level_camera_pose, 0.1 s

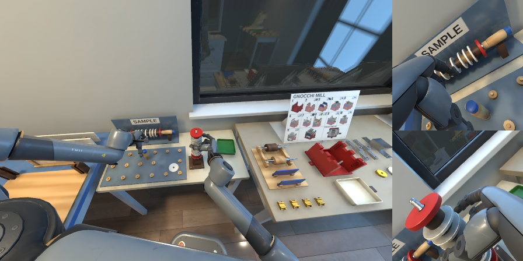R 9 518 406, -76 33 55, 62 13 78, 48, tips 17 2 124, 27 90 125, 6 44 75, -13 40 67. L -298 583 427, 1 100 1, 21 1 -98, 71, tips 16 12 122, 29 -106 123, 6 -44 75, -13 -40 66. Head 8 47. Camera 714, 0 73 68, 100 0 0
R502630352424533555562513578048t500500500i500500500m500500500r500500500 L425646357501600501521501402071t500500500i500500500m500500500r500500500 E500500

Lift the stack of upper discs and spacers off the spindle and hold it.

R503630352424534555562512578043t500503500i500496500 L425646357501600501521501402070i500501500
